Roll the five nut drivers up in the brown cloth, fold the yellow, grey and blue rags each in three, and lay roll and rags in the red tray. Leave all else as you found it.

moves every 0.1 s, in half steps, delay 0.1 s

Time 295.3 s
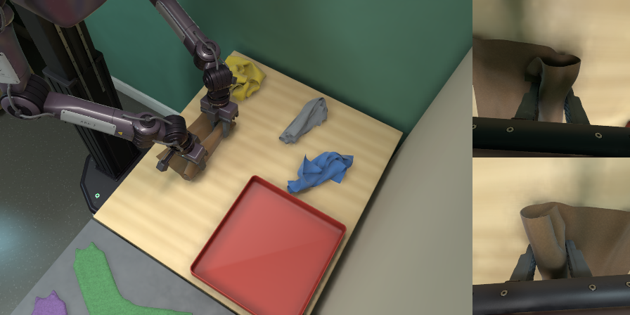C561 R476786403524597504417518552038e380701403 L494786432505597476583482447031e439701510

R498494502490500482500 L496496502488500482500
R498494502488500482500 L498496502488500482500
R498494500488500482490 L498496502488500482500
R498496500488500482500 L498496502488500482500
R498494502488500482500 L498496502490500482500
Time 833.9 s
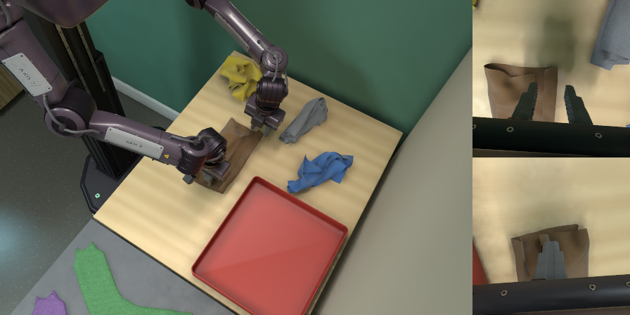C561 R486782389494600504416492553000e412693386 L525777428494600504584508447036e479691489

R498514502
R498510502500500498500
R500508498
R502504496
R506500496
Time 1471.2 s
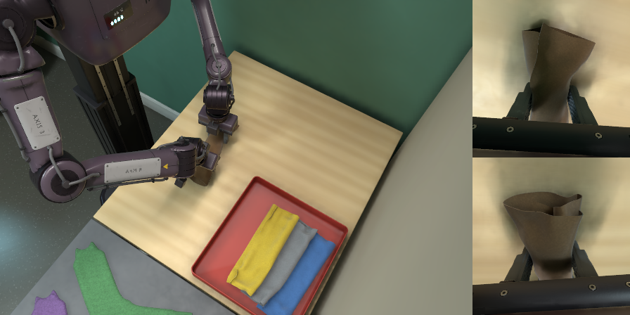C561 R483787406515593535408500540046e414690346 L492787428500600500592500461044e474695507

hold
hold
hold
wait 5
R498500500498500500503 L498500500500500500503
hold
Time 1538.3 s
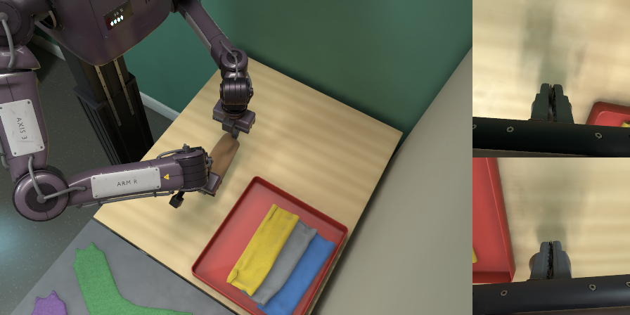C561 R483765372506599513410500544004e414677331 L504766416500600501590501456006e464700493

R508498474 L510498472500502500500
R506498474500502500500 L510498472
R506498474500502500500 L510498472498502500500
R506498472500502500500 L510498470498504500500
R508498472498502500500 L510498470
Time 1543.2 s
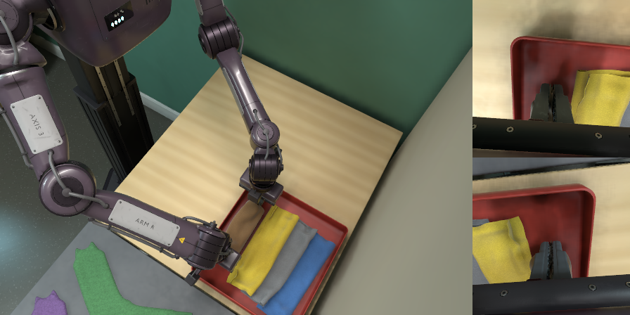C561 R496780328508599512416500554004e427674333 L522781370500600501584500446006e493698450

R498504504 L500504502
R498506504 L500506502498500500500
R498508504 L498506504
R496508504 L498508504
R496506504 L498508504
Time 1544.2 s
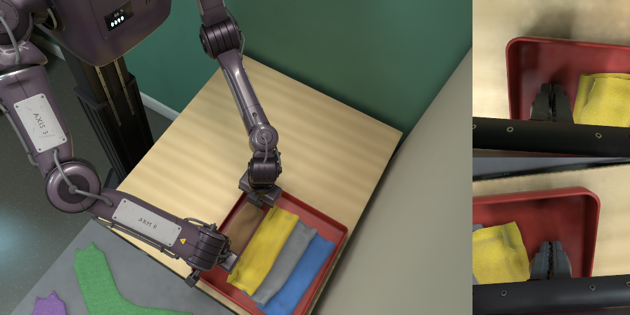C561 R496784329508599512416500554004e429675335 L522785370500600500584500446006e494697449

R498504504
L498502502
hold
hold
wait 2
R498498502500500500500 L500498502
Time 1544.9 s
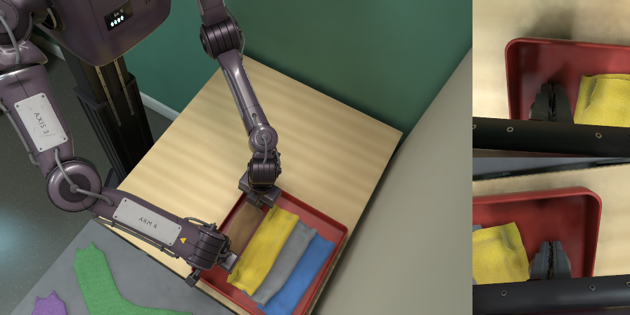C561 R496785329508599511416501554004e429676335 L522786370500600500583500445006e494697449

hold
hold
hold
R498498502
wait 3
R498500504500500500508 L500500502500500500507
R496502504500500500510 L500500504500500500510
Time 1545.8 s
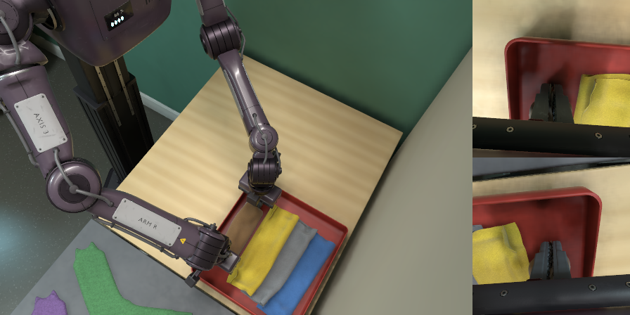C561 R496785328508599512416501554004e429676335 L522786370500600500583500445006e494697449

R496502504500500500505 L500500504498500500504
R498500502500500502512 L500500504498498500510
R498498500 L500498506
R500492500498500500509 L502496504500500500507
R496494498 L502496506
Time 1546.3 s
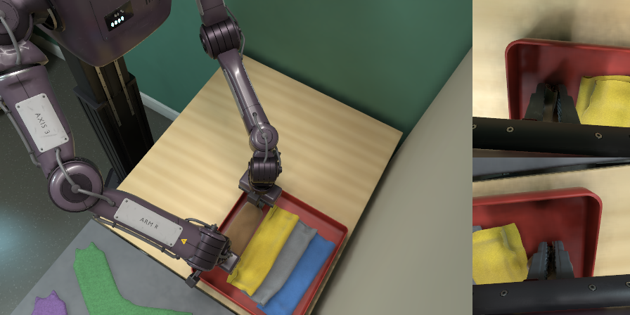C561 R496785328507599512416500554011e429676335 L522786371500600500584500446017e494698450

R494494498500500500510 L500494506500500500505
hold
R498496500500500500505 L502496504500500500506
R498496500
R496496500500500500506 L502498506500500500505
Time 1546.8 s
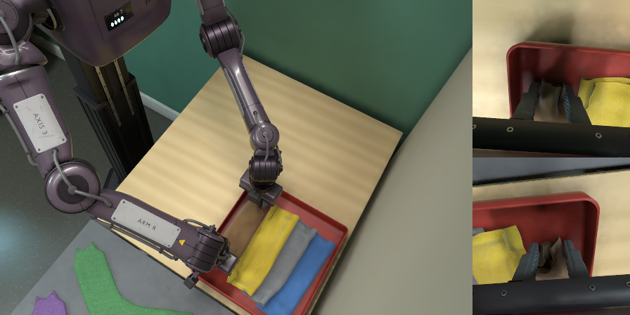C561 R495784327507599511416500554034e428675335 L523785372500600500584500445034e494698450

R496496498 L502496508
R496496498500500500505 L502496508500500500505
R496496498 L502496506
R496496498 L502496506
R494492498 L502494508
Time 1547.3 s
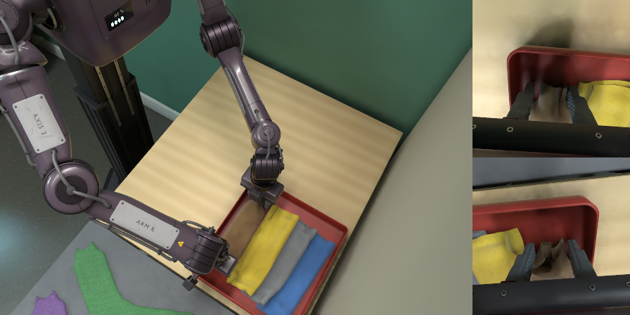C561 R494784326507599512416500554045e428675334 L523785373500600500584500445044e494698451

R494488496 L504490510
R492486494 L504486510
R494482496500500498503 L504484510500498500503
R494480498 L504482510
R494480498500500500509 L502480508500500500510
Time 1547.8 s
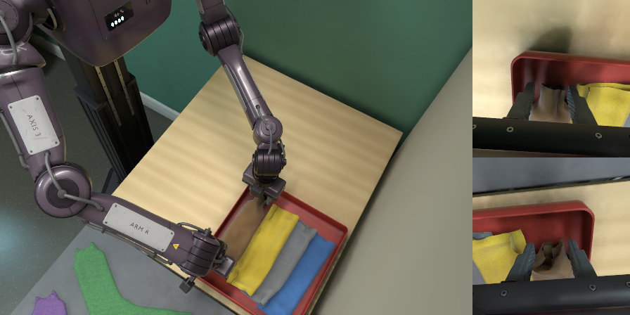C561 R493780324508599512416501554045e425674332 L525782375500600500584500446044e493699454

R498478500 L500478504
R498474500498500500512 L500476504500500500507
R498470502 L500472504
R498468502500500500506 L500468504498500500506
R498468502 L500468504
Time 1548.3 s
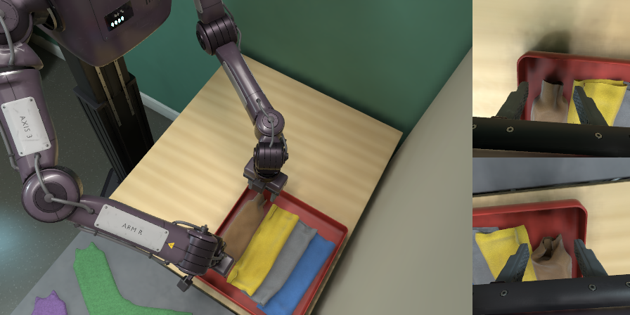C561 R493774324508599511416501554067e422672329 L525775375500600500584500446067e491700455

R498468502 L500470504500500500503
R500474502 L500476502
R500480502 L500482502
L500490502
R498496502500500500503
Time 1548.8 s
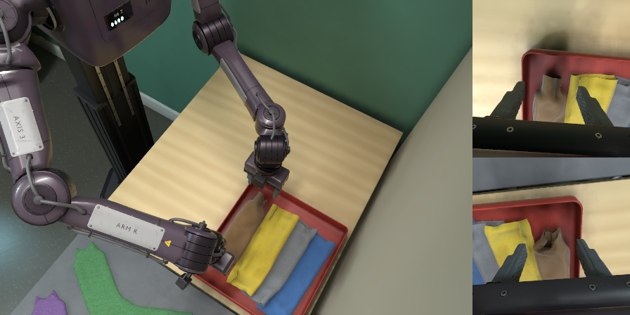C561 R493767324508599511416501554067e419670327 L525769375500600499584500446070e489700456

R498498504
hold
hold
hold
R494492504500500500503 L496490508500500498503
R486484506498500498511 L492482514498500496511
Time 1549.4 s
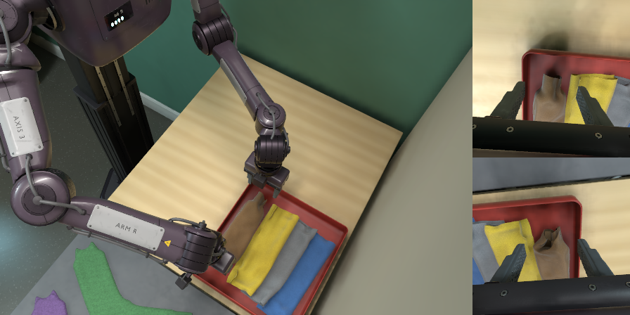C561 R492767324508599511416501554070e419669327 L525769375500600500584500446070e489700456

R478476510498500496500 L486474522496500496500
R472470514498500494509 L482466528496500494520
R468466514496500494500 L482464534496500494500
R466468514496500494509 L482464538496500494517
R466470516498500492500 L482468540496500494500
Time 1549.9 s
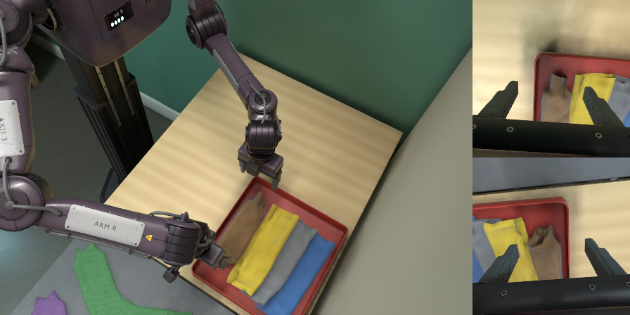C561 R486761326512599509416505554090e408668323 L521761381505600497584494446090e483703464

R464470516498498492505 L482470540496500492505
R462474514496498492500 L480474542496500492500
R462476514496500490503 L480476544494500492504
R462478516496500490500 L482480542494500490500
R466480516496498490500 L482482540494500490500
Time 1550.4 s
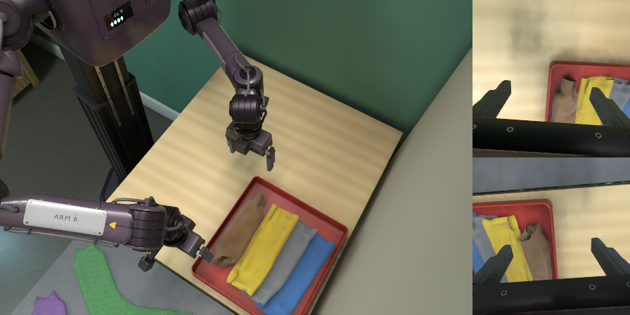C561 R476754329520598506417514554108e391663321 L516754392512599492583486447108e478703479

R474486512496498492500 L486488534496500494500
R482492510498500494500 L490494524498500496500
R490496506 L496496512
hold
hold
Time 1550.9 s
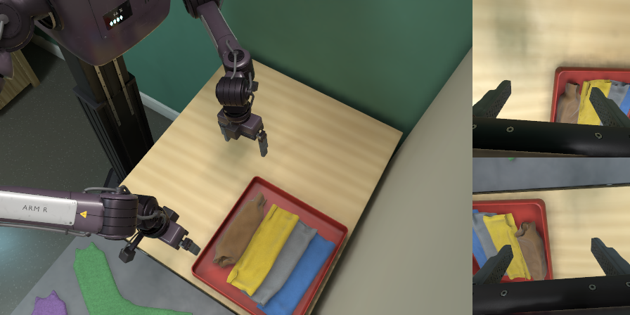C561 R470751331526596504418520553108e381659322 L513751399518598489582479447108e480702490

hold
hold
hold
hold
hold
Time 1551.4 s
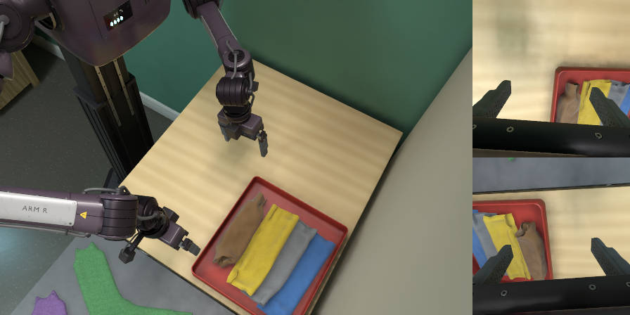C561 R470751331526596504417520553108e381659322 L513751399518598489582479447108e480702490

L500500502
hold
hold
hold
hold
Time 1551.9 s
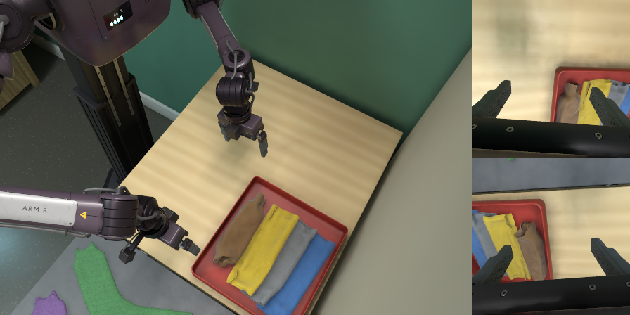C561 R470751331526596504417520553108e381659322 L513751399518598489582479447108e480702490

done
